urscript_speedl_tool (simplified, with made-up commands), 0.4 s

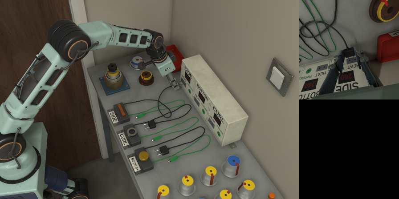R 98 1016 962, 33 93 14, -39 0 92, 32. Camera 1083, 0 76 65, 100 0 0

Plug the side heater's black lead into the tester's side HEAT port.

speedl(in_tool([-0.030, 0.000, 0.011, 0.00, 0.00, 0.00]), a=5)
rq_move(253)
